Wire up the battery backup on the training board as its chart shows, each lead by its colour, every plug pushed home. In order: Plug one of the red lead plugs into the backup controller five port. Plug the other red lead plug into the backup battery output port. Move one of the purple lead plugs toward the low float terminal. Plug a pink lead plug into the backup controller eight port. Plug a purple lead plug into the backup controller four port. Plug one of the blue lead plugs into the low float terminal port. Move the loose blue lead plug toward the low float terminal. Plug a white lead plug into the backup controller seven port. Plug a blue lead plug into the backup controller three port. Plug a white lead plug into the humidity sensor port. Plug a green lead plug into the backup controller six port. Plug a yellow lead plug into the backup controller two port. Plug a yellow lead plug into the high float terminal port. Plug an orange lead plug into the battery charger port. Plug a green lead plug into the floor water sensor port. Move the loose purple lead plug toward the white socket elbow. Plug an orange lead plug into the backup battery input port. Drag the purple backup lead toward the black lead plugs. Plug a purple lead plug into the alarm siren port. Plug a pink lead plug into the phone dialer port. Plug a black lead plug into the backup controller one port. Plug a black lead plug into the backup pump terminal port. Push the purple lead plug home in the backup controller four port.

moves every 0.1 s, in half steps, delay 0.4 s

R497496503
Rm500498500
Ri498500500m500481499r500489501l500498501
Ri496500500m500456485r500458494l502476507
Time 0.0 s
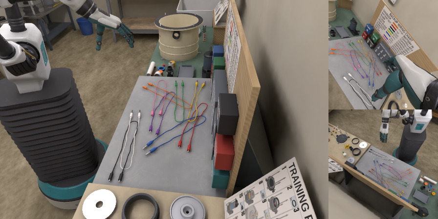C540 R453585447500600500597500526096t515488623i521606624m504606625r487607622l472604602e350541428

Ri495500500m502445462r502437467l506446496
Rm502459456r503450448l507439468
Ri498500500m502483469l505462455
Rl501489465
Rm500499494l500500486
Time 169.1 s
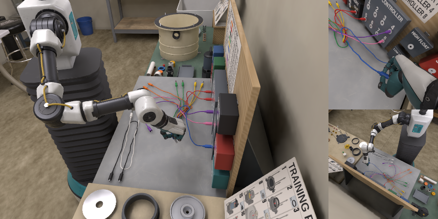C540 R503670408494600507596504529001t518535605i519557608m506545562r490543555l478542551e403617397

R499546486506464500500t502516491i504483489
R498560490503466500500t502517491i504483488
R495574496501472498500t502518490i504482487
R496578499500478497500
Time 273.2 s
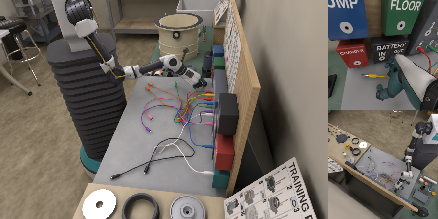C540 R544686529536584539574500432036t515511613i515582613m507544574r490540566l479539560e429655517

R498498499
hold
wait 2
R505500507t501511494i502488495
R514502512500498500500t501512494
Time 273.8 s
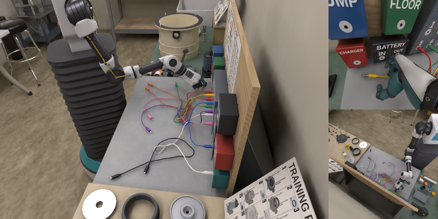C540 R544686528536584539573500432036t515511613i515582613m507544574r490540566l479539560e428655516

R518506516t501510495
R518510516t501503498i501495498
R515514516
R517514515
R517518515500498500500t500503500i500499500
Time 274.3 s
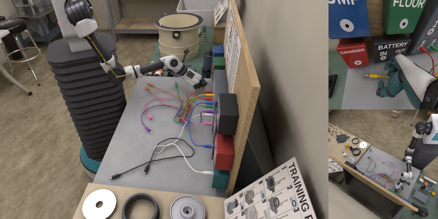C540 R546687530536584540574500433021t516521608i517571609m507544574r490540566l479539560e430655517

R517522515
R509524511t500499500i500499500
R502524504t500503498i501495498m500500499r500500498l500500499
R497520500t500501500i500498500m499500500r500501500l500499500
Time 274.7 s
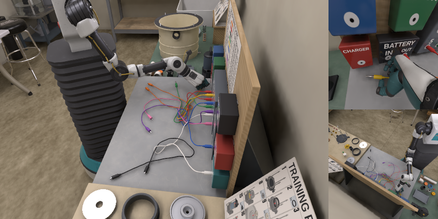C540 R550691533536584540574500433017t517523606i517568607m507544574r490540566l479539560e433653521

R497514500t501505499i501496499m500500498r500501498l500500498
R497508500t500499501i499503501m500500501r500500501l500500501
hold
Rr500500502
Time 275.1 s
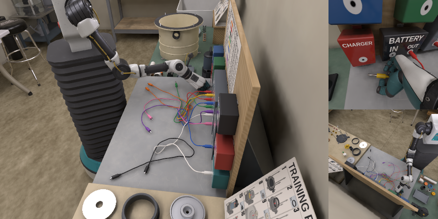C540 R552697534535585540575500434013t517526606i518565606m507544573r490540565l479539559e436652523

Rr500500502
hold
hold
Rl500500501
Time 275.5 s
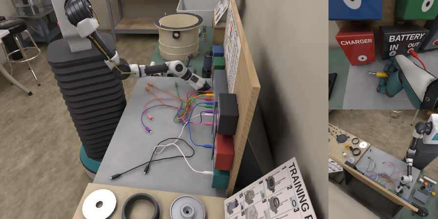C540 R552697534536585540575500434013t517527606i517567607m506543574r490540565l479539559e436652523

hold
Rt500504500i500495500r500500499
hold
Rt500504500
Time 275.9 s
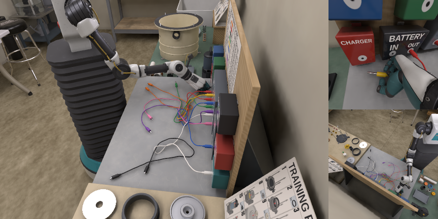C540 R552697534536585539575500433014t517527606i517567607m506544574r490540567l479539559e436652523

Rt500503500i500495500
Ri501495500
Rt500498500i501495500
Rt500496500i501495500
Rt500503499i500496498l500501500
